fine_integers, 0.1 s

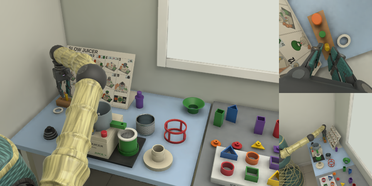R 878 252 79, -1 0 -100, -76 64 0, 27. Base. Camera -293 -594 926, 80 28 -53, 32 -95 -1
87826,25168,7875,13214,-28439,-35,2665,0,0,0

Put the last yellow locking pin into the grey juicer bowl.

87804,25059,6893,13214,-28459,-25,2665,2,1,-2
